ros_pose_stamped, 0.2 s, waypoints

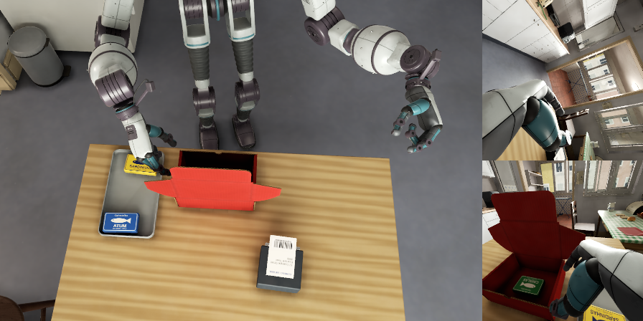R 541 -251 132, 16 53 -83, 96 -28 1, 49, tips 22 10 153, 21 105 155, 9 54 92. L 690 375 292, 55 -84 5, -80 -50 32, 22, tips 21 -28 153, 23 -88 154, 9 -54 93. Camera 1110 -155 1295, -40 9 -91, 20 98 1
right_pose: {position: {x: 0.5408, y: -0.2505, z: 0.1317}, orientation: {x: -0.765, y: -0.575, z: -0.234, w: 0.171}}
right_gripper: {position: 0.0494}
right_thumb: {thumb_x: 0.0216, thumb_y: 0.0100, thumb_z: 0.1532}
right_index: {index_x: 0.0212, index_y: 0.1053, index_z: 0.1546}
right_middle: {middle_x: 0.0087, middle_y: 0.0543, middle_z: 0.0923}
left_pose: {position: {x: 0.6899, y: 0.3752, z: 0.2922}, orientation: {x: 0.651, y: -0.223, z: 0.572, w: 0.445}}
left_gripper: {position: 0.0225}
left_thumb: {thumb_x: 0.0215, thumb_y: -0.0281, thumb_z: 0.1529}
left_index: {index_x: 0.0226, index_y: -0.0876, index_z: 0.1543}
left_middle: {middle_x: 0.0086, middle_y: -0.0543, middle_z: 0.0928}

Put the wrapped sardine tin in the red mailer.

right_pose: {position: {x: 0.5181, y: -0.2985, z: 0.1190}, orientation: {x: -0.764, y: -0.570, z: -0.245, w: 0.177}}
right_gripper: {position: 0.0492}
right_thumb: {thumb_x: 0.0216, thumb_y: 0.0102, thumb_z: 0.1532}
right_index: {index_x: 0.0212, index_y: 0.1051, index_z: 0.1546}
right_middle: {middle_x: 0.0087, middle_y: 0.0541, middle_z: 0.0919}
left_pose: {position: {x: 0.6898, y: 0.3750, z: 0.2925}, orientation: {x: 0.651, y: -0.223, z: 0.572, w: 0.445}}
left_gripper: {position: 0.0228}
left_thumb: {thumb_x: 0.0214, thumb_y: -0.0278, thumb_z: 0.1530}
left_index: {index_x: 0.0225, index_y: -0.0879, index_z: 0.1543}
left_middle: {middle_x: 0.0085, middle_y: -0.0545, middle_z: 0.0933}
